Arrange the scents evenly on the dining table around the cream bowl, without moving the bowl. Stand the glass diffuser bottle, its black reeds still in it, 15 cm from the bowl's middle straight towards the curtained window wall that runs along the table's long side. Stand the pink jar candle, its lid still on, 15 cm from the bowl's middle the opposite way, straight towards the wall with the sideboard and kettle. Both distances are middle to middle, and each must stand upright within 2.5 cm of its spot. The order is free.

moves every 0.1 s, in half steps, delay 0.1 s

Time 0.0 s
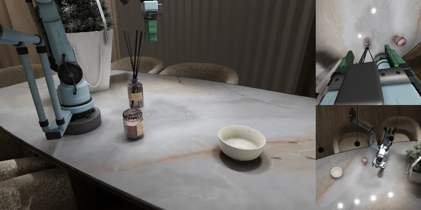C524 R489523458500600500517500401094

hold
R511500496
R528502488
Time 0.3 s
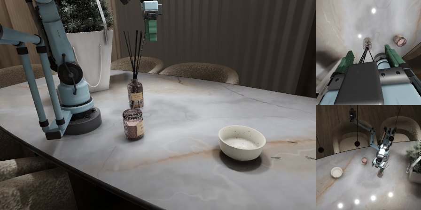C524 R490523458500600500517500401094

R540510469
R544518446
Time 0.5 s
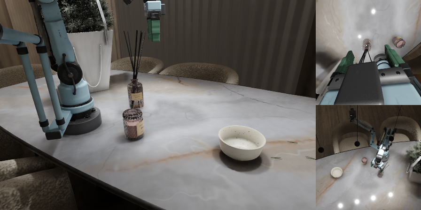C524 R493523456500600500517500401094

R533528427
R510536416
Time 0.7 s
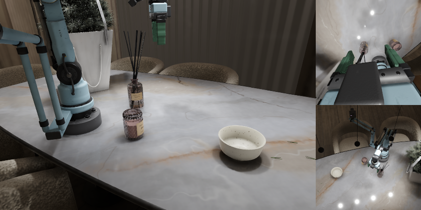C524 R498526449500600500517500401094

R490542412
R474546416
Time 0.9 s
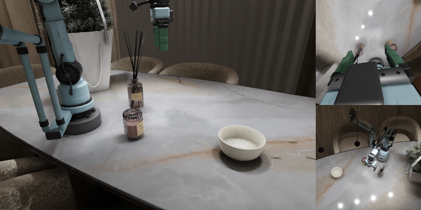C524 R498530440500600501517501401094

R461548421
R454548425
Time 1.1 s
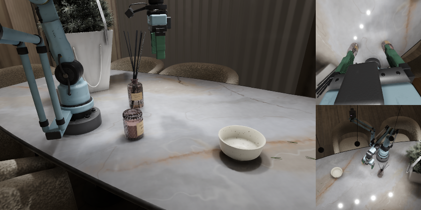C524 R495535431500600501517501401094

R448548427
R447548430
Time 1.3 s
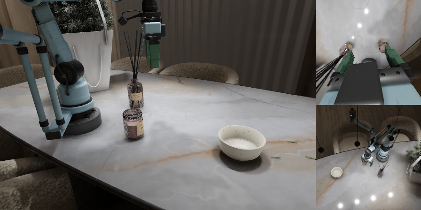C524 R490541423500600501517501401094

R447550430
R450552431
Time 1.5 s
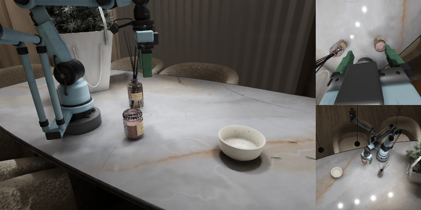C524 R484546415500600501517501401094

R454558438
R462566448
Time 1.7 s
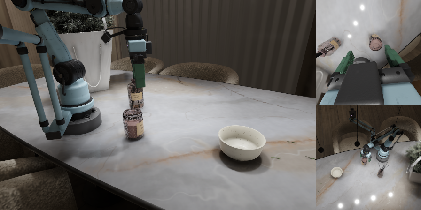C524 R479552408501600501517501401094

R475560465
R487548481
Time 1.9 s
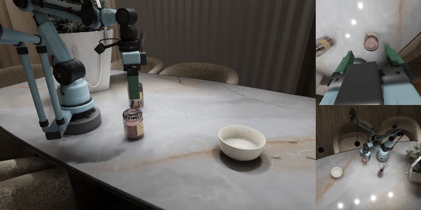C524 R475559402500600501517501401094

R495530493
R497516497
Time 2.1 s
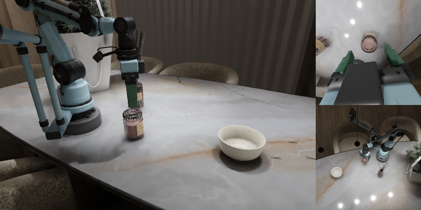C524 R474564401500600500517500401094

R499506498
hold
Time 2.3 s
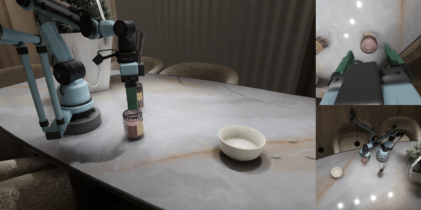C524 R474565401500600500517500401094

hold
R500502500
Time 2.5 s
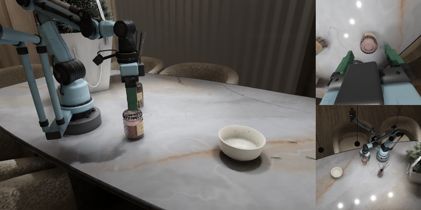C524 R474565401500600500517500401094

R500516500
R497534499
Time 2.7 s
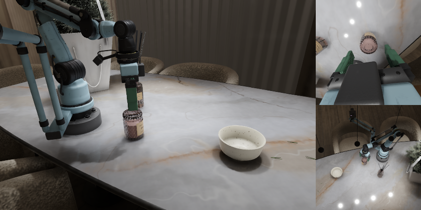C524 R474566401500600500517500401094

R497552499
R499566498
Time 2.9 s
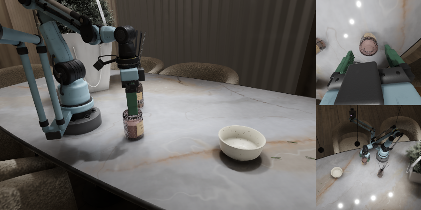C524 R474570401500600500517500401094

R500570500
R500568500
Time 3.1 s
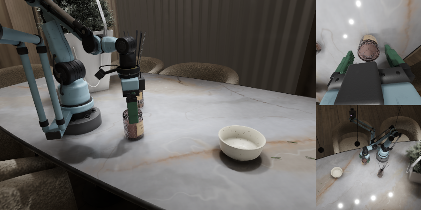C524 R474578400500600500517500401094

R500556500
R500542500
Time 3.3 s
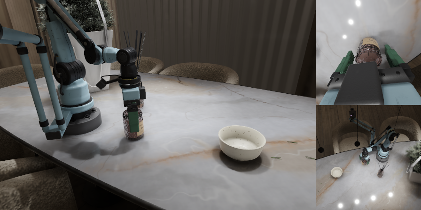C524 R474585400500600500517500401094

R500530500
R500520500
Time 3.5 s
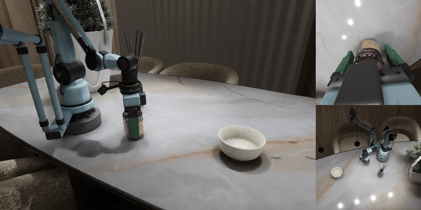C524 R474589400500600500517500401094

R500510500
hold
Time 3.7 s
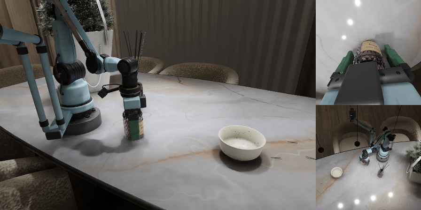C524 R474591400500600500517500401094

hold
R500500500500500500460
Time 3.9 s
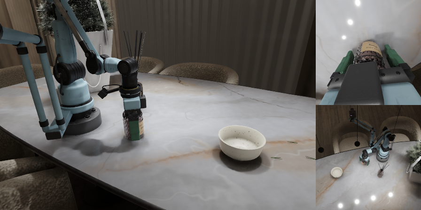C524 R474591400500600500517500401094

R500500500500500500460
R500500500500500500460
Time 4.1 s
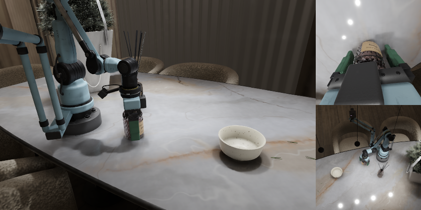C524 R474591400500600500517500401094

hold
R500500500500500500460
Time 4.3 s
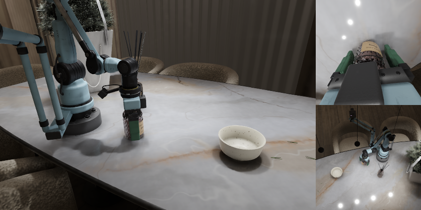C524 R474591400500600500517500401085

R500500500500500500472
hold
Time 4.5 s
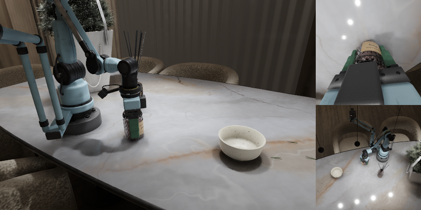C524 R474591401500600500517500401066

hold
R500498500
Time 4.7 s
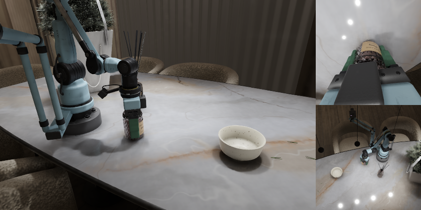C524 R474591400500600500517500401066

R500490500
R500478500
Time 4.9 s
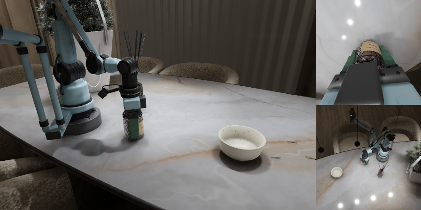C524 R474591401500600500517500401066

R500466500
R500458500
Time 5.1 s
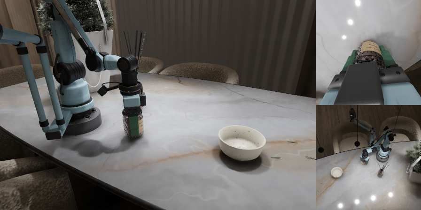C524 R474588400500600500517500401066

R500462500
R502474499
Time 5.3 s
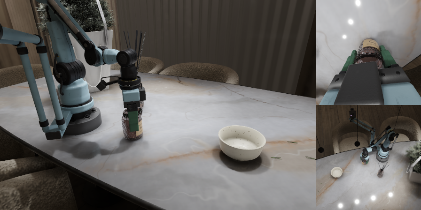C524 R474584400500600500517500401068

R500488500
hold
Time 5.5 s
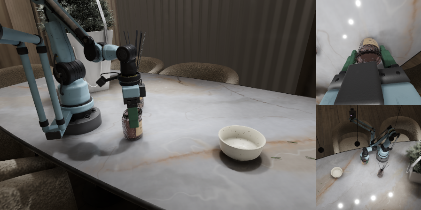C524 R474581400500600500517500401068

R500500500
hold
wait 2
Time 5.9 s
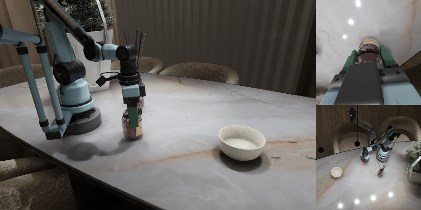C524 R474581400500600500517500401068

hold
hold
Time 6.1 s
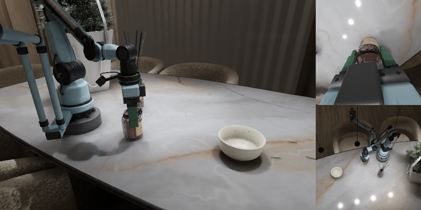C524 R474581400500600500517500401067

R500500500500500500527
hold
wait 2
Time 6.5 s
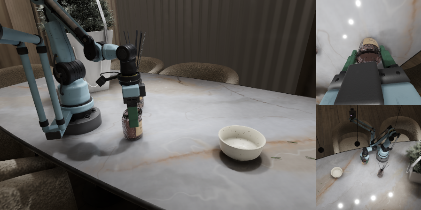C524 R474581400500600500517500401066

hold
hold
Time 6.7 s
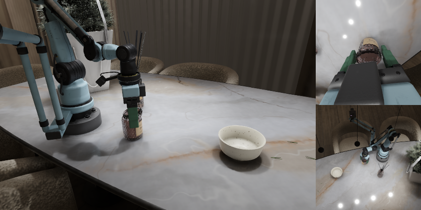C524 R474581400500600500517500401082

hold
hold
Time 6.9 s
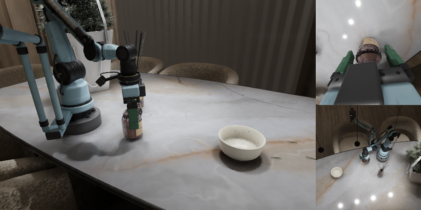C524 R474581400500600500517500401094

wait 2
R502494499500500494500
R503486501502500487500
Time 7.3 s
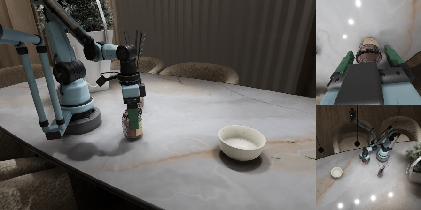C524 R474581400501600500517500401094

R503480501504500482500
R503478501503500480500
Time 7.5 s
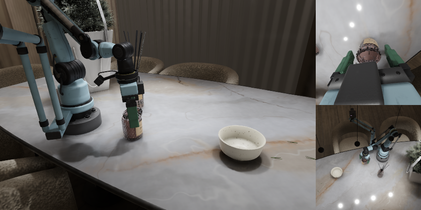C524 R474579401507600501517500401094

R502482499502500482500
R502488499502500487500
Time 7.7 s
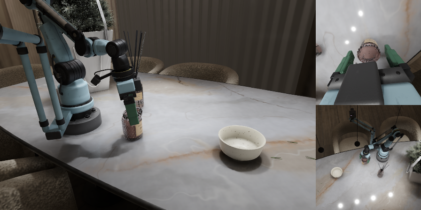C524 R474577401514599502517500401094

R502494499502500493500
hold
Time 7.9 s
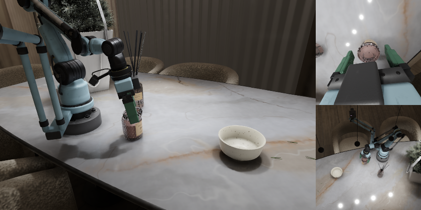C524 R475576401518598503517500401094

hold
R500500500500500500460
R500500500500500500460
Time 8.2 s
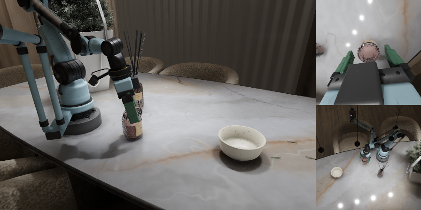C524 R475576401519598503517500401094

R500500500500500500460
hold
hold
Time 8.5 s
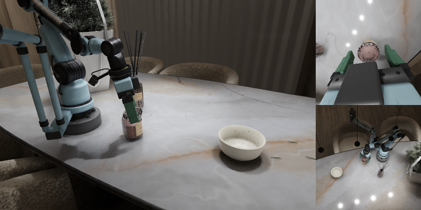C524 R475576401519598503517500401088

R500500500500500500469
hold
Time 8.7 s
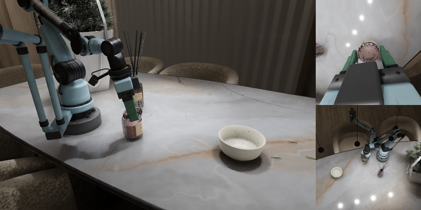C524 R475576401519598503517500401065

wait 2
R500496500
R498494501
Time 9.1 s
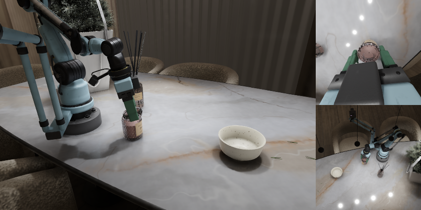C524 R475576401519598503517500401064

R496494499499500503500
R493498498498500505500
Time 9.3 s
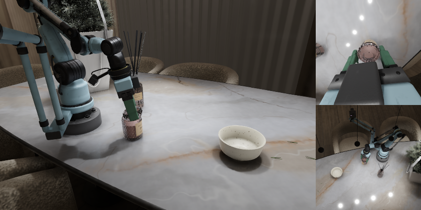C524 R474575401519598503517500401064

R491500499499500509500
R491502499500500511500
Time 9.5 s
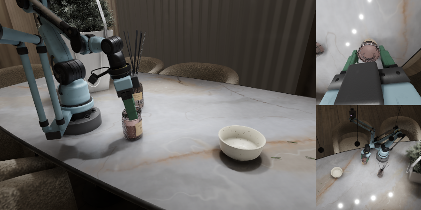C524 R474575400517599502517499401064

R496504499498500513500
R500506500495500517500
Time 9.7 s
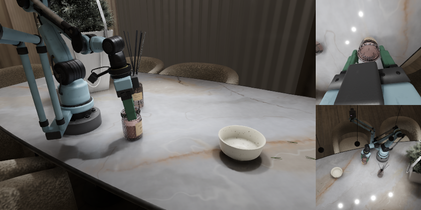C524 R473575400513599502517500401064

R502506499495500517500
R500506500499500515500
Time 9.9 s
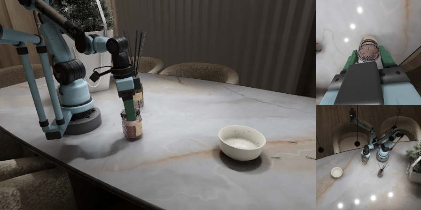C524 R473576400507600501517499401064

hold
hold
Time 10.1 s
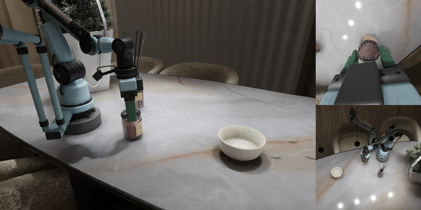C524 R473576400501600500517500401064

hold
hold
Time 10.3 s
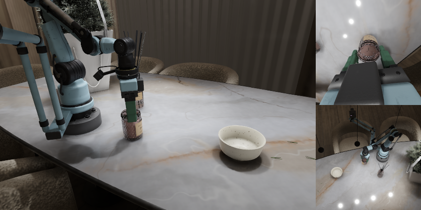C524 R473577400500600500517500401064

R500500500498500501530
hold
R500500500500500500500
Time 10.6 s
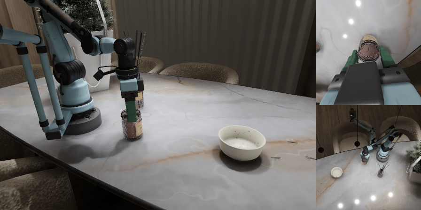C524 R473577400500600500517500401064

hold
hold
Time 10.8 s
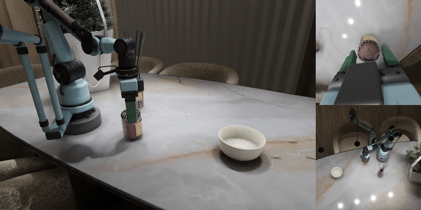C524 R473577400500600499517499401084

hold
R500508500
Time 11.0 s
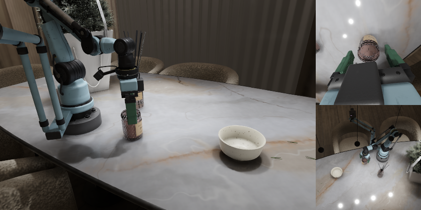C524 R473577400500600500517500401094

R500524500
R500542500
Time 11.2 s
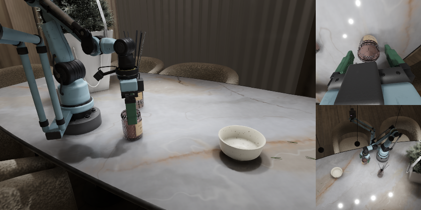C524 R473577400500600500517500401094

R500554500
R500554500
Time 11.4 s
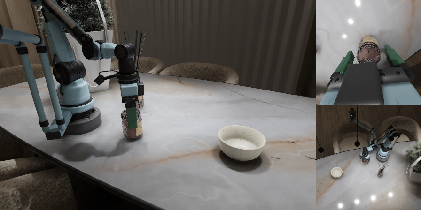C524 R473582400500600500517500401094

R500542500
R500526500
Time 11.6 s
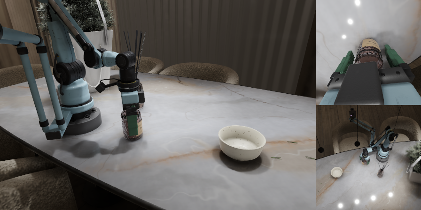C524 R473588400500600500517500401094

hold
hold
